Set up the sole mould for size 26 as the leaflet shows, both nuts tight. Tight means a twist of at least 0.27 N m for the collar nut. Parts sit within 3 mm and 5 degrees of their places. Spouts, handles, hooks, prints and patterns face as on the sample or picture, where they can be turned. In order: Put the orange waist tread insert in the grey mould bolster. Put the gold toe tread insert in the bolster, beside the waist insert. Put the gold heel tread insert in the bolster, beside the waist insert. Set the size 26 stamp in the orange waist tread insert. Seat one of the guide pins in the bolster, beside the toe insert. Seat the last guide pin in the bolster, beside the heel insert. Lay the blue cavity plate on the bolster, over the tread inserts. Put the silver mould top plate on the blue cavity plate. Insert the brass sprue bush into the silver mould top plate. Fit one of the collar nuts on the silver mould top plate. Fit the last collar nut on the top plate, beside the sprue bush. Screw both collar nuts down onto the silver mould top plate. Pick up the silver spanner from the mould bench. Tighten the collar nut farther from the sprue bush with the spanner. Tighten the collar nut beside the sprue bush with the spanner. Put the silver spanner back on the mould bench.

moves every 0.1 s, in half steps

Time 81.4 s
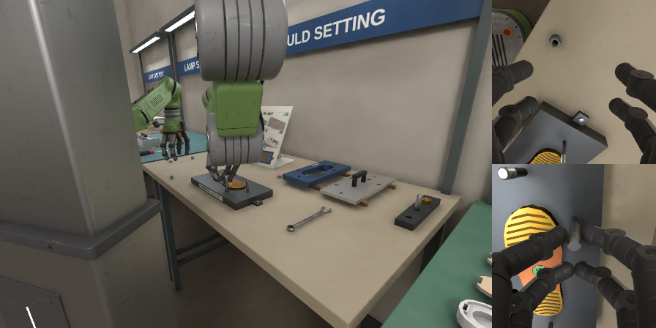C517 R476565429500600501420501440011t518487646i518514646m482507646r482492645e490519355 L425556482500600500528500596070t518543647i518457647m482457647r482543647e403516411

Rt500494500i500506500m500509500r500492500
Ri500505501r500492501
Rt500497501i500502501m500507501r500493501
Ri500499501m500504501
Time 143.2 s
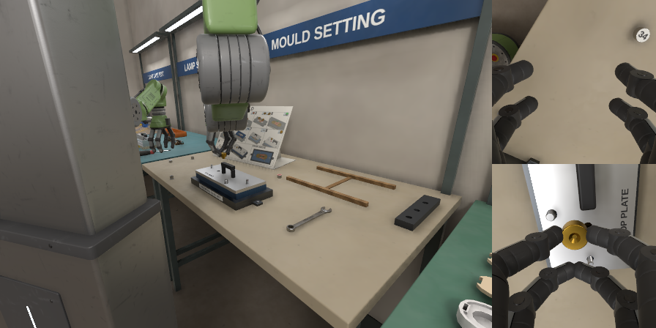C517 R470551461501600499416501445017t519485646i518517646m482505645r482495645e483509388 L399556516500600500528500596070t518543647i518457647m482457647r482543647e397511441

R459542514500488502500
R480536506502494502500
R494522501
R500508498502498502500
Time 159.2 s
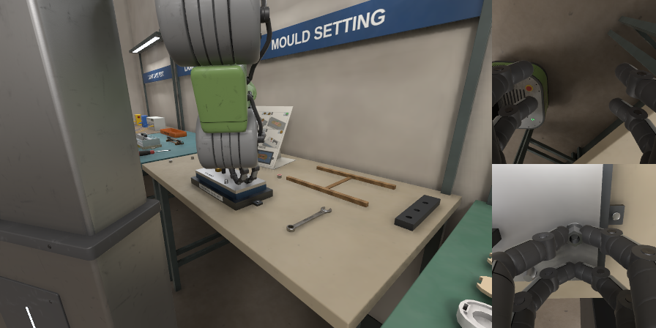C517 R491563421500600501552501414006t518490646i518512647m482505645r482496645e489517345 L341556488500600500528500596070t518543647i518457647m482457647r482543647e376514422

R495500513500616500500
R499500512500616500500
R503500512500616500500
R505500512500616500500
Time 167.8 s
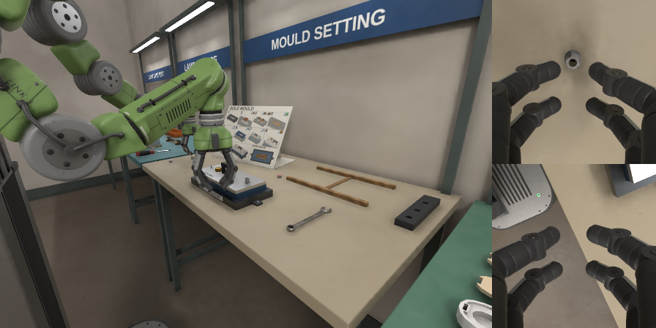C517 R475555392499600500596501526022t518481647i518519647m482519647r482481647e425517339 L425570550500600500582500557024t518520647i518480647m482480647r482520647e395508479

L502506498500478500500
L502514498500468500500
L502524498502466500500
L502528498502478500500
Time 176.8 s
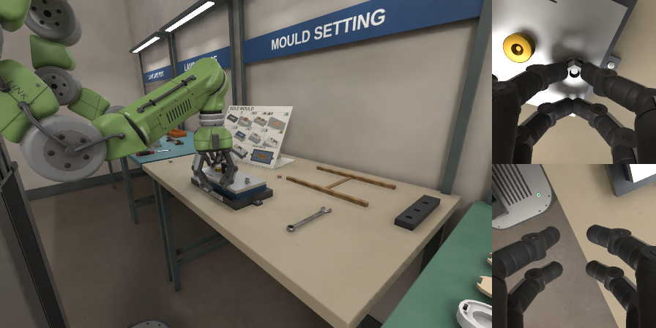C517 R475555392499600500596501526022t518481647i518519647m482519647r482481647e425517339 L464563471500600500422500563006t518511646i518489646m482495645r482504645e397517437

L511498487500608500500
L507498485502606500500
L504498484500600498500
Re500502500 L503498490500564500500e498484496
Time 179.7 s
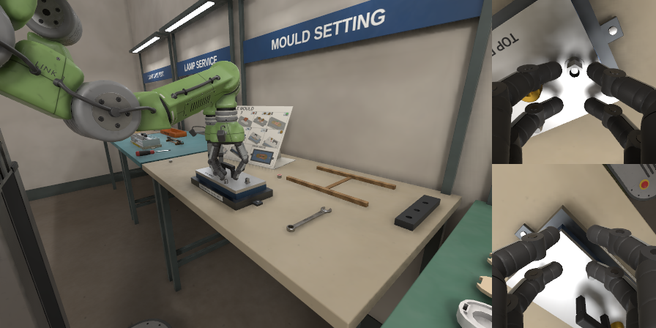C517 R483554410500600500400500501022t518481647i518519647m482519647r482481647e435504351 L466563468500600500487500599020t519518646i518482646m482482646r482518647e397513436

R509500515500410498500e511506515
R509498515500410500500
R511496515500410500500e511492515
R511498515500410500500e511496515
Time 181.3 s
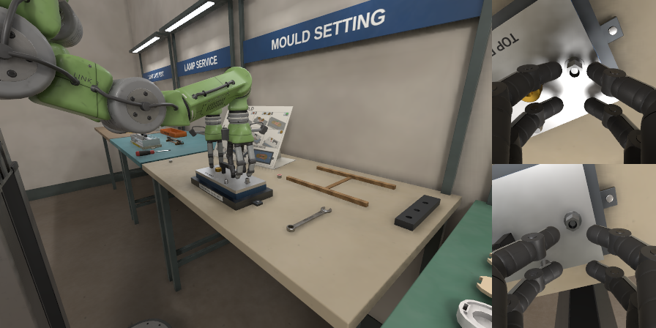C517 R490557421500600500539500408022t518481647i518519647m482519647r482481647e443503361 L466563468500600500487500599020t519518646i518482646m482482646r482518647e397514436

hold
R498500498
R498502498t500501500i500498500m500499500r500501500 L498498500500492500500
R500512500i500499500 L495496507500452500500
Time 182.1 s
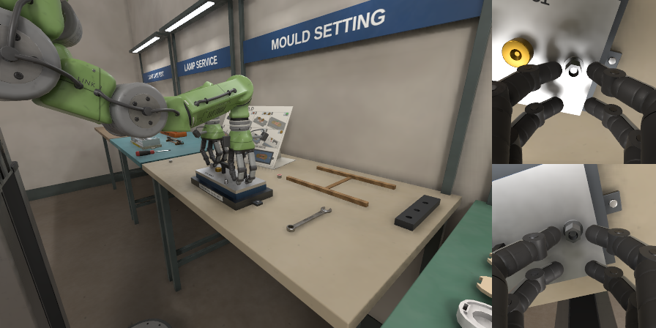C517 R491563421500600500538500408020t518482647i518518647m482518647r482482647e443506361 L464563471500600500417500555020t519518646i518482646m482482646r482518647e396516437

R498504498t500503500i500497500m500497500r500503500 L480498506500380500500
Rt500505500i500494500m500495500r500505500 L480498502500380500500
Rt500505500m500495500r500505500 L480498498500380500500
Rt500503499i500495499m500495499r500504499 L482500496500382500500
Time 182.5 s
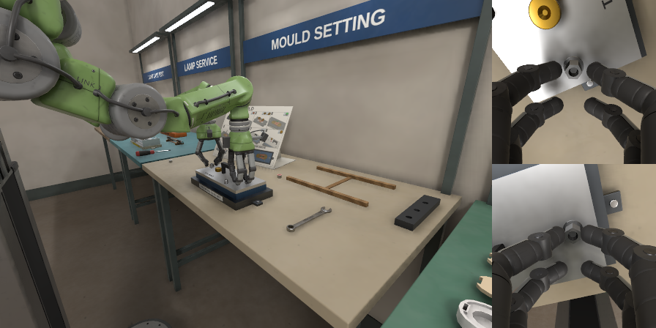C517 R491563421500600500539500408011t518486647i518513647m482513647r482486647e443506361 L460562472500600500404500473020t519518646i518482646m482482646r482518647e394519437

R498500500500510500500t500509496i500487494m500487494r500513494 L483500494500390500500t500498500i500502500m500502500r500497500
R497500506500548500500t500510496i500486493m500486494r500513494 L489500493500428500500t500496500i500504500m500504500r500495500
R497498512502590500500i500486494r500511495 L496498496i500504500r500495500
R500498516502614500500t500511495i500485493m500492496r500509496 Lt500496500i500504500m500504500r500496500
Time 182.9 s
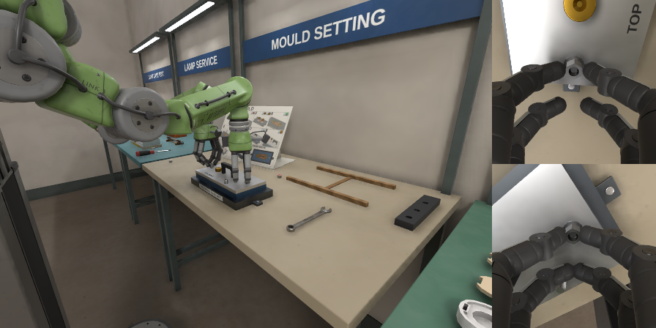C517 R491563423500600500497500400008t518487646i518511646m482505643r482494643e443507362 L458563471500600500423500436013t519514646i518485646m482486646r482514647e393522436

R501498516500620500500t501510496i500485494r500508497 L500498500500510500500t500498499i500504498m500504498r500495498
R505498516500620500500i500486494m500493497 L506498501500548500500t500490496i500515494m500515494r500485493
R509498513500620500500i500487494r500507497 L511500505500588500500t500484493i500523489m500522489r500477488
R513498511500622500500 L514498503500610500500t500483492i500524488m500521489r500479489
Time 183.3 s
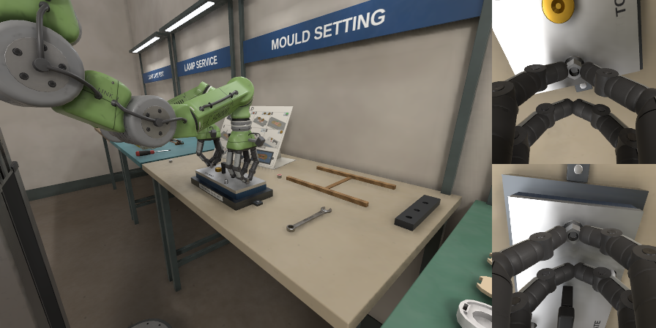C517 R492563426500600500422500437008t518488646i518512646m482506643r482494643e446511365 L460563472500600500404500473007t519511645i518488645m482494643r482505643e394521437

R515498507500622500500t500508497i500488495m500494498r500506498 L516498500500616500500t500485493i500523489m500517491r500483491
R516498502500622500500m500495498r500505498 L516498497500618500500t500487494i500521490m500515493r500485493
R518498498500622500500i500489495 L515498493500618500500t500488495i500519492m500513494r500487494
R518498494500620500500t500507497i500490496m500496498r500504498 L513498489500616500500t500489495i500518492m500512494r500488494
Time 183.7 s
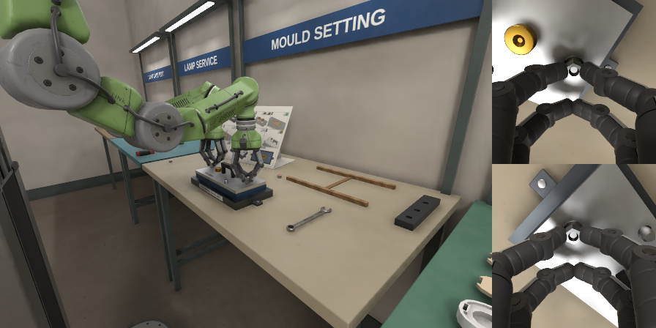C517 R496563427500600500402500520008t518488646i518512646m482506644r482493644e448514368 L463563472499600500415500553007t519511645i518488646m482494643r482505643e396517437

R515498491500620500500m500497498 L511498485500616500500t500490496i500517493m500511495r500489495e504480496
R513498487500620500500t500506498i500490497r500503499 L506498483500616498500t500491496i500516493m500510495r500491495e499482494
R511498485500622500500t500505498i500490496m500497499 L504498482500610498500t500493497i500512495m500507497r500493497e497484494
R506500481500620500500 L501500488500570500500t500497499i500504499m500503499r500497499
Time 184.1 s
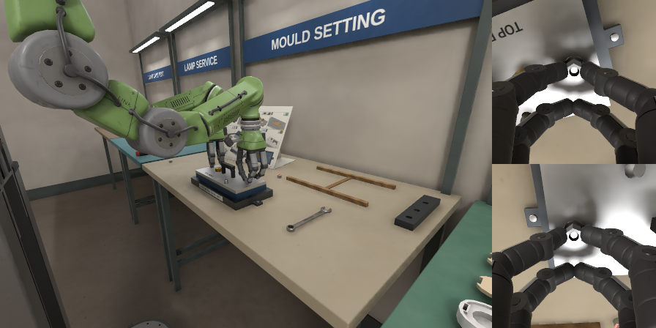C517 R499563425499600500451500587009t518488646i518513646m482506644r482493644e450517368 L466563469500600500478500597008t519512646i518488646m482494644r482505644e396514436

R504500480500620500500i500490496m500497499r500502499 L497498494t500500499i500499500m500499500r500500499
R500500480500620500500i500491496m500498499 Lt500501500m500499500r500501500
R498498480500620500500t501504498 L496500500500490500500t500501500i500498500m500498500r500502500
R494498480500620500500r500502499 L494500505500452500500t500502500i500498500m500498500r500502500
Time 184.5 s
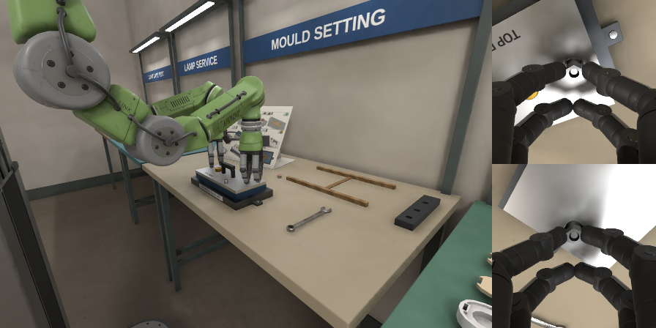C517 R499563422500600500524500597009t518488646i518513646m482507644r482493644e449520366 L465563468500600500480500598012t519514646i518486646m482492644r482507644e396513436

R490500483500622500500 L493498511502412500500t500503500i500497500m500497500r500503500
R485500485500622500500t500506497i500489495m500496498r500504498 L489498513502388500500i500499500m500498500r500502500
R485498487500612500500t500505498i500491497r500503499 L487498513500384500500i500499500m500496501r500506501
R489498493500572502500t500502500i500497500m500499500r500501500 L485498509500384500500t500501500i500499500m500495501r500507502
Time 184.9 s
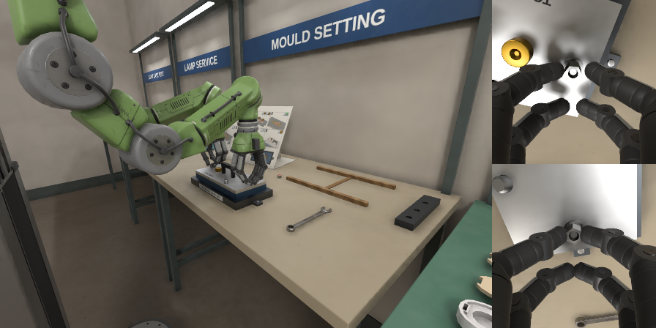C517 R497563419500600500592500539009t518488646i518513646m482506644r482493644e447524364 L463563471500600500415500553017t519516646i518483646m482488645r482512644e396516437

Rt500499500i500501500m500501500r500499500 L482498506500384500500m500494502r500506502
Rt500499500i500501500m500502500r500498500 L480500502500384500500t500501501r500505502
R500500498500490500500t500498500i500502500m500502500r500498500 L482498500500384500500t500501501i500499500m500497501
R504500502500450498500t500498500i500503500m500503500r500497500 L484498496500384500500
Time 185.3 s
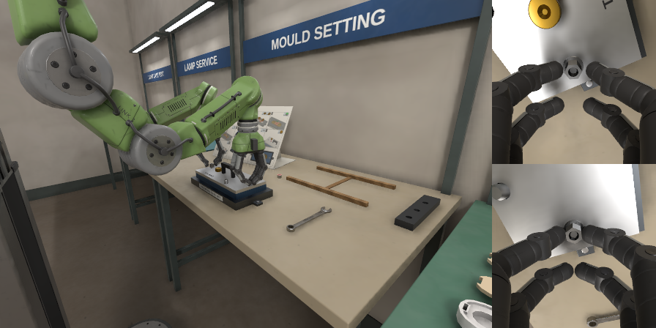C517 R497563419500600500592500540013t518485646i518515647m482508644r482491644e448524364 L460562472500600500404500472019t519518647i518482646m482483646r482517646e394520437

R511498507500406498500t500497500i500503500m500503500r500497500 L483498492500392500500t500497500i500502500m500502500r500498500
R511498513500382500500m500505501r500496501 L487500493500430500500t500495500i500504500m500504500r500495500
R509498515500378500500m500506502r500495502 Lt500495500
R505498516500378500500t500499500i500501500m500506502r500494502 Li500504500m500503500
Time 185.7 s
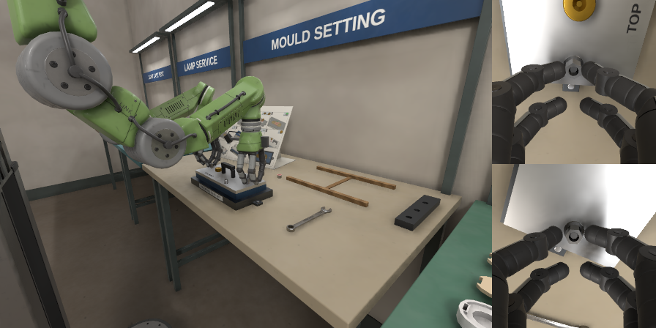C517 R499563421500600500533500594018t518483646i518517647m482514645r482486645e449521366 L458563471500600500423500436012t519513647i518485646m482486646r482513647e393522436

R501498516500380500500 L500498500500510500500t500495498i500507498m500506498r500493498
R498498516500378500500m500503501r500497501 L506498501500548500500t500490496i500513495m500512495r500487495
R494498517500378498500t500499500 L511500505500588500500t500489495i500515493m500514494r500486493
R489498515500378498500 L514498503500610500500t499491496i500513495m500508497r500492496
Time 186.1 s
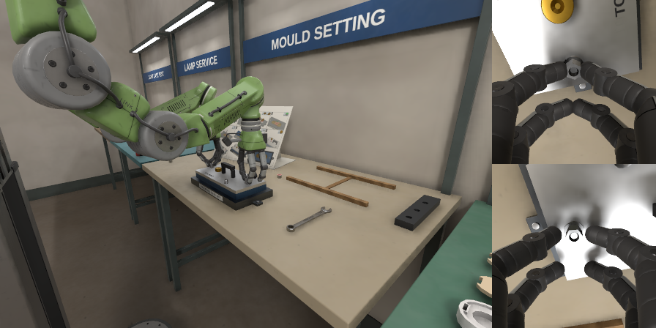C517 R499563425500600500449500586020t518482646i518518647m482517646r482483646e450518368 L460563472500600500404499472008t519511646i518487646m482494643r482505644e394521437

R487498513500380500500r500499500 L516498500500616500500i500511496m500505498r500495498
R483500510500378500500 L516498497500618500500t500493497i500510496m500504499r500496499
R482500506500378500500 L515498493500616498500t500493498i500509497m500503499r500497499
R480498500500380500500 L513498489500616498500t500494498m500502499r500498499
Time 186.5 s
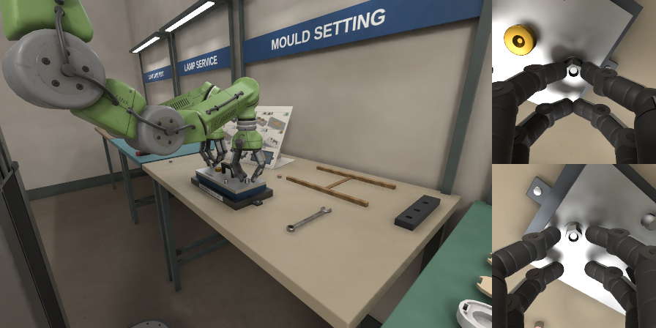C517 R496563427500600499401500516020t518482646i518518647m482518646r482482646e449516368 L463563471500600500415500553009t518512647i518487646m482493644r482506644e396518437

R480498498500380500500 L511498487500618500500t500495498i500508497m500502499
R479498494500380500500 L508498483500618500500t500496498i500506498m500500501r500501500
R481498492500378500500 L504500482500610498500t500497499i500504498m500499500
R485498487500378500500 L501500488500570498500t500499500i500501500m500500499
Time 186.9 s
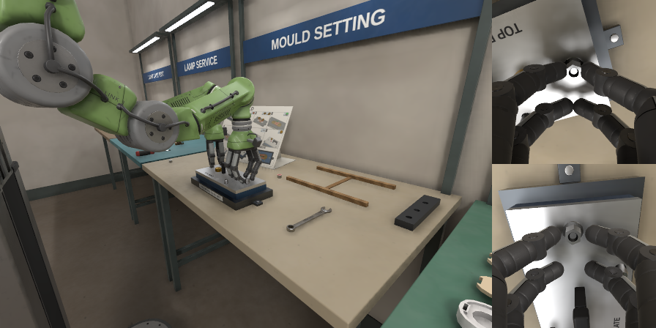C517 R492563426500600500424500435020t518482646i518518647m482518646r482482646e446513366 L465563469500600500478500598010t518512647i518486646m482492644r482507644e397515436

R486500483500378500500 Lt500499500i500499500m500500499
R490498483500378500500 Lt500501500i500499500m500499500r500501500
R494498482500378500500 L498500500500490500500t500502500i500498500m500498501r500502500
R498498482500378500500 L496498504500452500500t500502499i500498500m500497500r500503500
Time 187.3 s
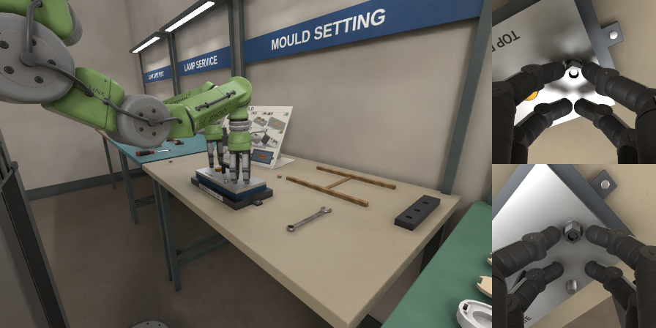C517 R491563423500600500501500400020t518482646i518518647m482518646r482482646e444510363 L465563469500600500477500597014t518514647i518484647m482491644r482509644e397515436

R502500480500378500500 L493498511500410500500t500504500i500496500m500495501r500506501
R506500481500380500500 L489498515500388500500t500504500i500498500m500494501r500507501
R508500483500388500500t500502500i500497500m500498500r500502500 L487498513500384500500m500494502r500506502
R505498489500428500500t500504500i500495500m500495500r500505500 L485498509500384500500m500495502r500505501
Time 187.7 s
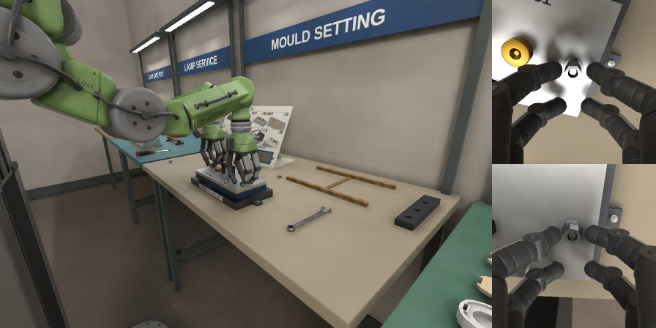C517 R492563419500600500573500432018t518483646i518517647m482517647r482483646e443507360 L463563471500600500415500552020t518518647i518482647m482485646r482516646e396518437

R502498496500472500500t500504500i500495500 L482498506500384500500r500503501
Rt500504500m500496500r500504500 L480500502500384502500
R498500500500508500500t500505498i500491497m500492497r500508497 L480498498500384500500m500499500
R492500505500548500500t500512495i500481491m500482492r500518492e500484502 L482498496500384500500m500499500
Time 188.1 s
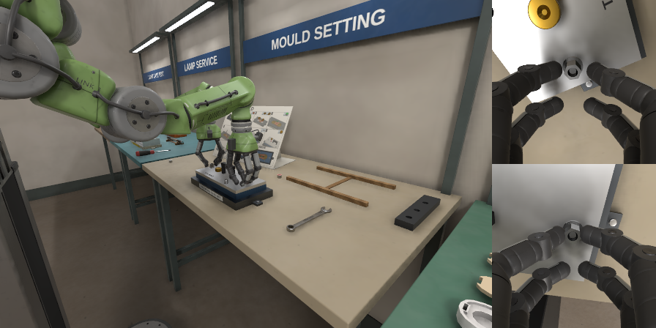C517 R492563420500600500573500432009t518487646i518512646m482509645r482491645e443507360 L459563472500600500404500472020t518518647i518482647m482483647r482518646e394521437

R491498509500584500500t500516492i500476487m500478488r500522488 L483498494500392500500
R493498507500568500500t500514493i500479489m500485492r500515492 L491498493500430500500
Rt500514494i500480491m500487494r500513494 L496500496
Rt500513495i500481492 L498500498500496500500
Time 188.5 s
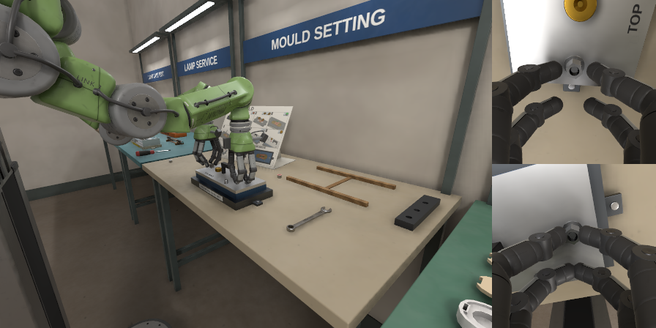C517 R491563421500600500543500410008t518487646i518511646m482505643r482494643e443506361 L458563471500600500424500436020t518518647i518482647m482482647r482518646e393523436

Rr500512495 L498500498
R498498498t500512495i500482492m500489495r500511495
Rt500511496i500484493m500491496r500509496
Rt500509496i500486494m500493497r500507497
R498498500t500508497i500488495m500494498r500506498
Rt500507497i500489495m500496498r500504498
Ri500490496r500503498
Rt500506498i500491497m500497499r500502499
Rt500505498m500498499
hold
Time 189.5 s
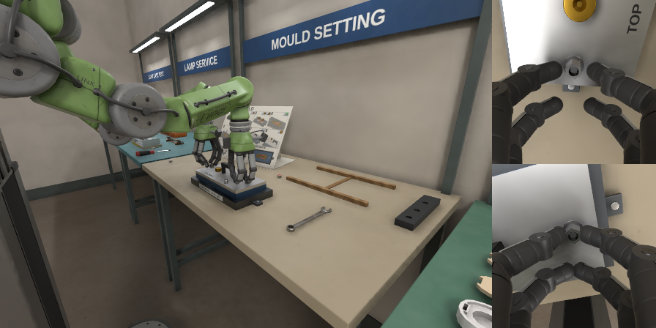C517 R491563421500600500543500410009t518487646i518512647m482506644r482493644e443506361 L458563471500600500423500436020t518518647i518482647m482482647r482518646e393523436

R496498504500528500500i500491496r500502499 Lt500494500i500505500m500505500r500495500
R495498511500574500500m500498499
R496500516500608500500 Li500505500m500505500r500495500
R500500518500620500500 L498498500500502500500t500497498i500505498m500505498r500496498
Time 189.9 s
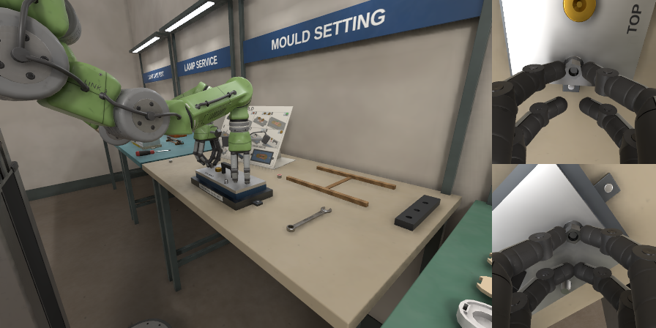C517 R491563423500600500489500401009t518487646i518512647m482506644r482493644e444508362 L458563471500600500423500436012t518513647i518486647m482487647r482513646e393523436

R504498518500620500500 L502498502500526500500t500493497i500511496m500510496r500490496
R507498515500622498500t500506498i500490496m500497499r500504499 L508500503500568500500t500490495i500515493m500513494r500487494
R511498513500622498500 L513498505500602500500t500490496i500516493m500511495r500489495
R513498511500622500500 L514498503500614500500i500515494m500507497
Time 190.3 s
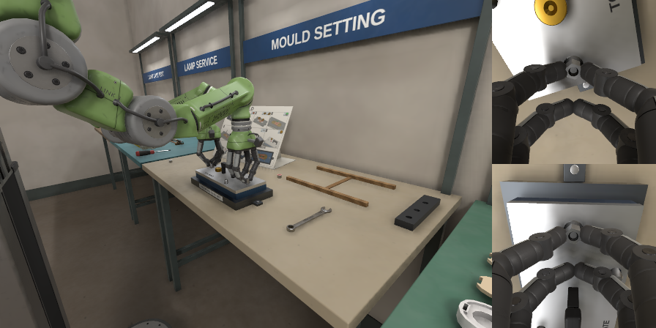C517 R493563427500600499417500444009t518487646i518512646m482506644r482493644e446511366 L460563472500600500402500482009t518512646i518487646m482494643r482506643e394521437

R515498507502622500500 L516498499500616500500i500514494r500493497
R516498502502622500500t501505498i499491497m500498499r500502499 L516498495500618500500r500494497
R516498499500622500500t501504498i499492497r500501499 L513498491500618500500t500492497i500513495m500506498r500494498
R518498494500622500500i499493497m500499499 L511498487500618498500m500505498r500495498
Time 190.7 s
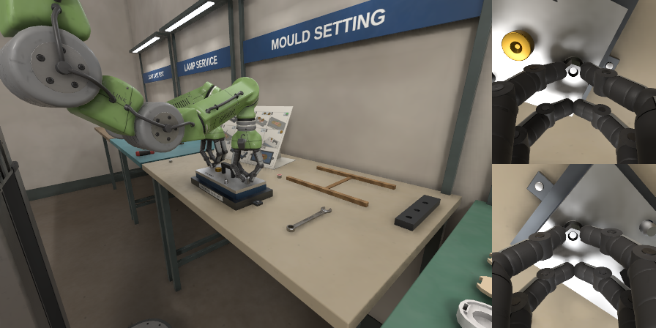C517 R496563427500600500404500528009t519487646i518512647m482507644r482493644e448514368 L464563471499600500421499561009t518511646i518487646m482494644r482506644e397518437

R515498491500622500500m500499500 L509498485500618498500t500493497i500512495
R513500487500622500500t500505498i499491496m500497499r500503499 L506498481500618500500t500494497i500511495m500504498r500496498
R508500483500622500500t500507497i499488495m500495498r500505498 L502498484500592500500t500497499i500506498m500502499r500498499
R506498481500622500500t500508497i499487495m500494497r500506498 L499498492500546500500t500499500i500500501m500501500r500499500
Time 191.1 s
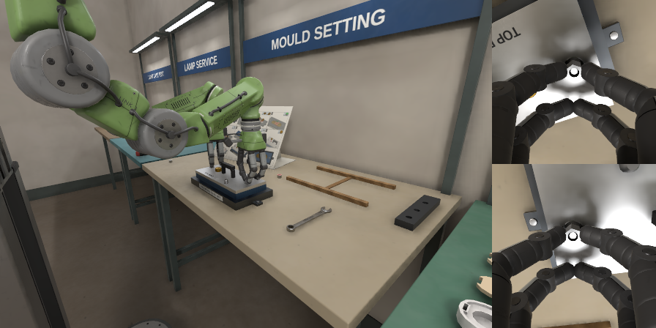C517 R499563425500600500459500591009t519487646i518512646m482506644r482493644e450517368 L465563468500600500481500598010t518513646i518487646m482493644r482507644e397516436

R502498480500622500500i499487495m500494497 Lt500501500i500499500m500499500r500501500
R498498480500622500500 Li500498500m500498500r500502500
R494498480500622500500e495508490 L494500503500474500500t500502500i500498500m500498500r500502500
R490498481500622500500i499488495m500495498r500505498 L493500509500430500500t500502500i500497500m500497500r500503500
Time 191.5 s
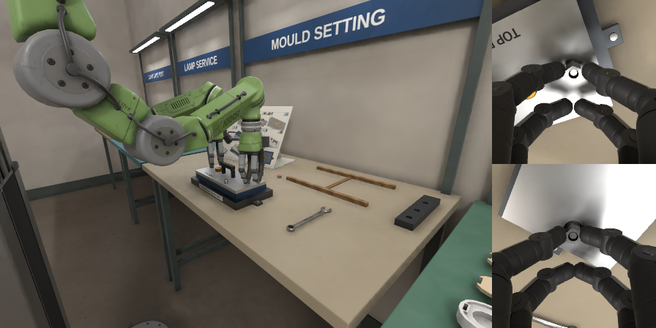C517 R499563421500600500544500590009t519487646i518512646m482506644r482494644e449520366 L465563469500600500470500595014t518514646i518484647m482491644r482509644e397516436

R486498483500622500500t500507497r500504498 L491498513500396500500t500503500m500495501r500505501
R485500487500620500500t500506498i499489496m500496499 L487498513500384500500t500503500m500494502r500506502
R485500491500594500500t500503499i500494498m500498499r500502499 L485498511500384500500m500494502r500506502
R491498495500548500500t501500500i500499500m500499500r500500501 L483498508500384500500m500495501r500505501
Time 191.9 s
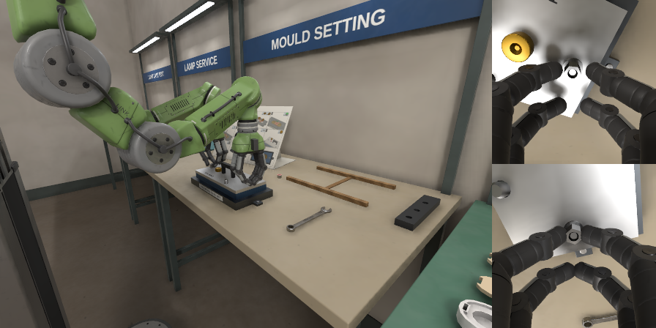C517 R497563419500600500593500536009t518487646i518513647m482506644r482493644e447523364 L463563471500600500410500544019t518517646i518482647m482485646r482515646e396519437

Rt500499500i500501500m500501500r500499500 L482498504500384500500t500501500r500504501
Rt500498500i500501500m500502500r500499500 L480500500500382500500m500498501
R502500502500472500500t500498500i500502500m500502500r500498500 L482500498500384500500
R509498505500426500500t500497500i500502500m500503500r500497500 L483498494500384502500
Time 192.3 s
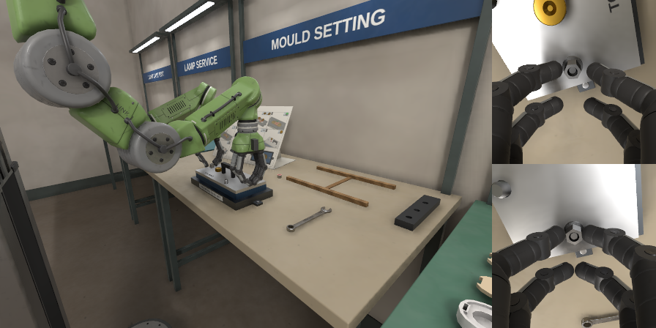C517 R497563419500600500588500547014t519485646i518515647m482508645r482491645e447523364 L459563472500600500407500463020t518518647i518482647m482482647r482518646e394522437

R511498509500392500500i500503500m500503500r500497500 L487498493500410502500t500495500i500506500m500505500r500495500
R509498513500380500500m500506501r500495501 L493498495500454500500
R507500515500380500500t500499500m500506501r500494501 Lt500495500m500505500r500495500
R504498518500378500500m500506501r500494501 Lt500497499i500505498m500505498r500496498
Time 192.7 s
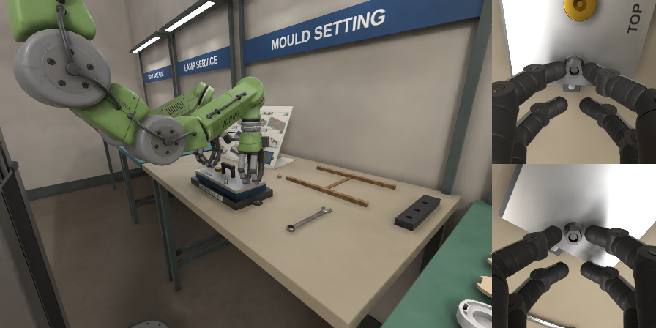C517 R499563422499600500523500597019t519483646i518517647m482514645r482486645e449520366 L458563471500600500423500436012t518514647i518486647m482487647r482513646e393523436

R500498516500378500500t500499500m500504501 L500500500500526500500t500493496i500512494m500512494r500489495
R496498516500378500500m500503501r500497501 L506500503500568500500t500489494i500518491m500516492r500484492
R491498515500378500500e503494506 L513498505500602500500t500490496i500517493m500512495r500488495e511480505
R487498513500378500500 L516498502500616500500t500489496i500520491m500512495r500488495
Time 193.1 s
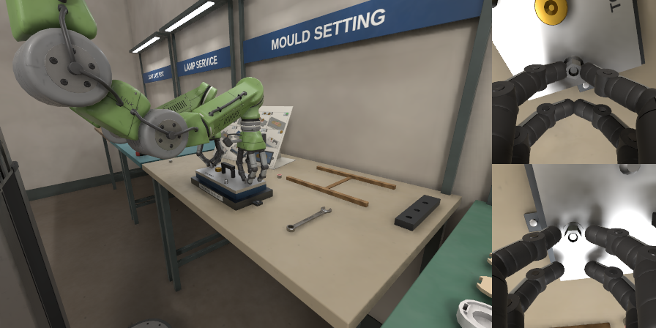C517 R499563426500600499440500580020t519482646i518518647m482518646r482482646e450517368 L460563472499600500402499482008t518512645i518487646m482495643r482506643e394522437

R485498511502378500500 L516498499500618500500t500488495i500522490m500513494r500487494
R483500508500378500500 L516498495500618498500i500520490m500512494r500488494
R480498504500380500500 L513498491500618498500t500490496i500518492m500510495r500490495
R480498500500378500500 L511498487500618500500t500491496i500516493m500508496r500492496
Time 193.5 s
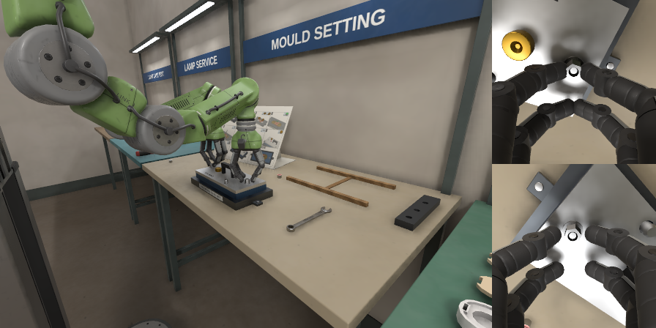C517 R495563428500600499400500506020t519482646i518518647m482518646r482482646e449515368 L464563471500600500421500561008t518512646i518487646m482495643r482506643e396518437

R480498496502378500500 L509498485502618500500t500492497i500515494m500507497r500493497
R481498492502378500500 L504498482500618500500t500493497i500514494m500506497
R483498488500380500500 L500498484500592500500t500496498i500507497m500503498r500497498
R485498485500380498500 L497500492500548500500t500499500i500500501m500501500r500499500
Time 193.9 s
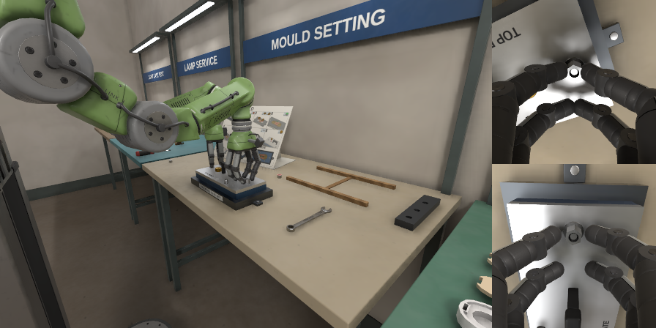C517 R492563426500600500431500428020t519482646i518518647m482518646r482482646e446513366 L465563468500600500480500598009t518512646i518487646m482494643r482507644e397516436

R487498485500378500500 Lt500501500i500499500m500499500r500501500
R490500483500378500500 L496498498500500500500t500501500i500498500m500499500r500501500
R496500480500378500500 L496498502500472500500t500502500m500498500r500502500
R500500480500378500500 L497498510500430500500t500503500i500498500m500498500r500503500
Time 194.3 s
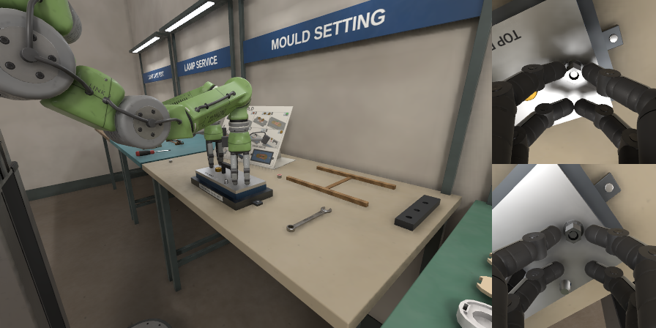C517 R490563422500600500511500401020t519482646i518518647m482518646r482482646e444511362 L465563469500600500470500595013t518514646i518485647m482492644r482509644e397516436

R504498482500378500500 L493500515500396500500i500497500m500497500
R508498483500378500500 L487498513500384500500m500494501r500505501
R507498487500406500500t500505500i500494499m500495500r500505500 L485498509500384500500t500502500m500493502r500506502
R503500494500452498500 L483498508500384500500m500493502r500506502
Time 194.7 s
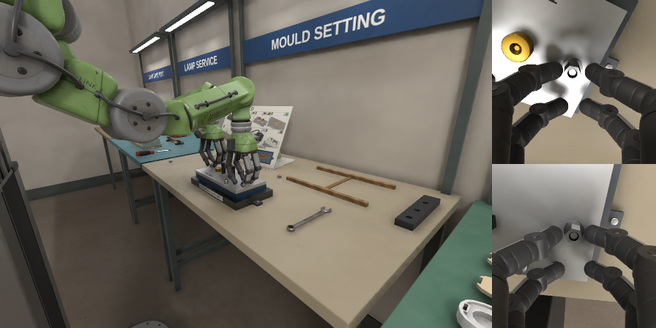C517 R492563420500600500575500434014t519485646i518515647m482516647r482484647e443508360 L463563471500600500410500543019t518517646i518482647m482486645r482514645e396519437

Rt500505500m500495500r500505500 L482500504500384500500
R498498498500500500500t500502499i500495498m500496498r500504498 L480498502500384500500m500497501r500503501
R496498502500528500500t500508496i500486494m500488494r500512494 L482498498500384500500
R491500507500572500500t500513494i500478490m500481491r500519491 L481500494500384500500
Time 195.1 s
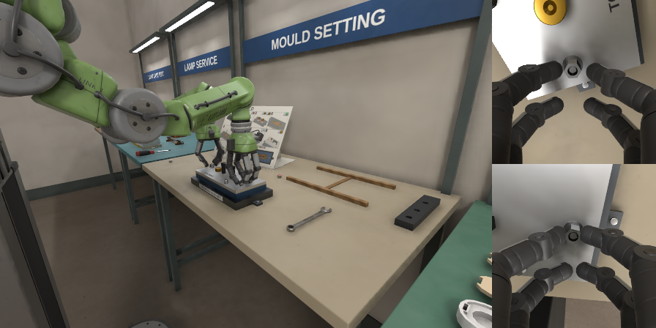C517 R492563420500600500567500426009t519487646i518512646m482507643r482493643e443508360 L459563472500600500407500462020t518518646i518482647m482483646r482518646e394522437

R489498513500606500500t500514494i500479490r500516492 L487500491500410500500t501496500i500505500m500504500r500496500
R492498517500620500500t500514494i500479490m500487494r500513494 L491498495500454500500
R496498518502622500500i500480490 L498498498t500496500i500505500m500504500r500495500
R500498518502622500500t500512494m500489494r500512494 Lt500499500i500504499m500503499r500497499
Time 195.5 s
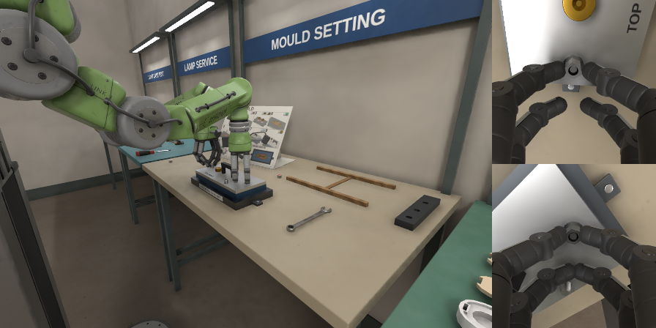C517 R491564423500600500489500401008t519488646i518512646m482505643r482494643e444511362 L458563471500600500423500436012t518514646i518486647m482486646r482513646e393523436

R504498518500622500500t500512495i500481491m500489495r500511495 L502500502500526502500t500492497i500514494m500512495r500487495
R507498515500622500500t500511495i500482492m500490495r500510495 L508500503500570500500t500488494i500521490m500519491r500481491
R511498513500620500500 L513500505500602500500t500491496i500516493m500512495r500488495
R513498511500622500500i500483492m500491496r500509496 L514498501500614500500t500490496i500518492m500510496r500490496
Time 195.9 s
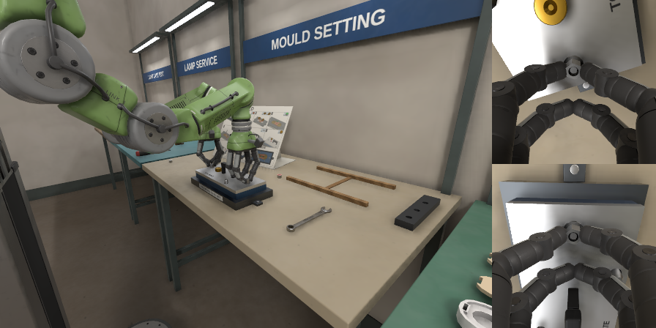C517 R493564427500600500417500444008t519488646i518512646m482506643r482494643e446514366 L460563472500600500402499482008t519512645i518487646m482494643r482506643e395522437

R515498507500622500500t500510495 L516498497500616500500t500489496i500520491m500511495r500489495
R516498502500622500500 L516498495500618500500t500488495i500522490m500513494r500487494
R512498499500596498500 L509498493500594498500t500489495i500520491m500512495r500488494
R506498497500550498500 L503498494500550498500t500490496i500518492m500510496r500490495
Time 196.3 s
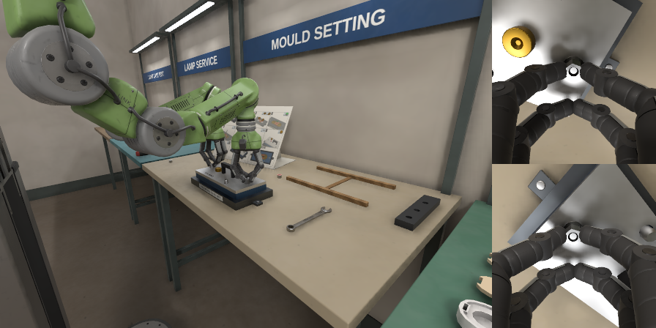C517 R496564427500600499401500516008t518488645i518512646m482506643r482494643e449516368 L463563472500600500414500551008t518511645i518487646m482494644r482505644e397520437

Rt500511495i500482492m500490495r500511495 L498498496t500491496i500517493m500508496r500492496
Lt500492497i500515494m500507497r500493497
Lt500493497m500506497r500494497
R502498498500526500500 L499498494500524500500t500494498i500514495m500505498r500495498
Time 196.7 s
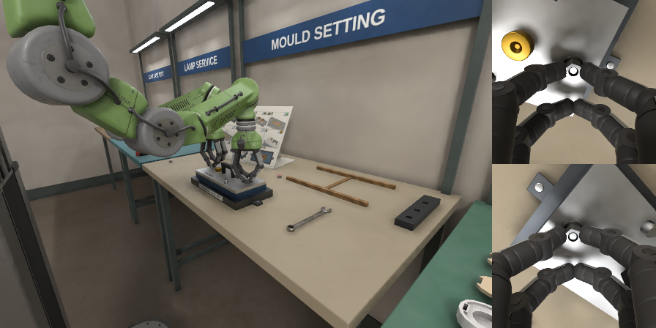C517 R496564427500600500402500519008t518487645i518511646m482506643r482494643e449516368 L463563472500600500416500554008t518511646i518487647m482494644r482506644e396519437

R510498495500572500500 L503500490500568500500i500513495m500504498
R513498491500606500500 L507500485500602500500r500496498
R513498487500620500500 L504500484500616500500t500495498i500512496m500503499r500497499
R511498485500622500500 L501500486500594500500t500497499i500506498m500502499r500498499
